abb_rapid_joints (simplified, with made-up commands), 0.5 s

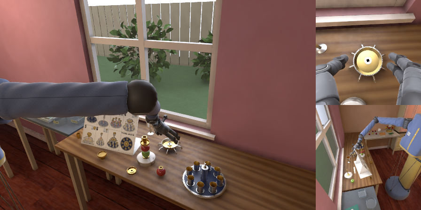R joints 88 54 -120 89 -31 -23 -144, 931 -496 96, 56 -8 -82, -13 -99 0, 113, tips 0 -68 177, 15 67 179, -15 66 178. Torso joints 868. Base. Camera -63 -1069 898, 75 49 -44, 53 -85 -4
MoveAbsJ [88.5,54.2,-120.3,88.7,-31.2,-23.0,-143.9], v10, fine, tool0;
g_MoveTo 112.6;
Set_thumb [0.0,-68.5,177.0];
Set_index [15.2,66.7,178.8];
Set_middle [-15.2,66.5,178.5];
Set_torso [868.2];
Set_base [0.0,0.0,0.0];

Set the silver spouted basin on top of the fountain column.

MoveAbsJ [84.7,52.2,-120.6,84.9,-27.3,-22.6,-145.2], v100, fine, tool0;
g_MoveTo 121.6;
Set_thumb [0.0,-71.9,176.7];
Set_index [15.2,71.3,177.8];
Set_middle [-15.2,71.6,178.2];
